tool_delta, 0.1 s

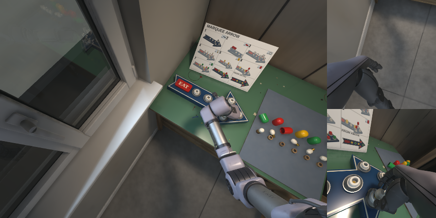R 356 843 295, 0 100 -1, 99 1 15, 34, tips 14 22 124, 23 72 126, 5 71 125, -11 40 66, -27 38 59. L -159 1073 -441, 30 61 -74, 20 -79 -57, 96, tips 15 12 123, 26 -105 124, 5 -106 125, -16 -106 122, -40 -102 103. Base. Camera 1733, 0 93 36, 100 0 0

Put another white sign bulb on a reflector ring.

R499500498500501444500t501500500i500500500m500500500r500500500l500500500 L501499500500500500500t500500500i500500500m500500500 B500500500
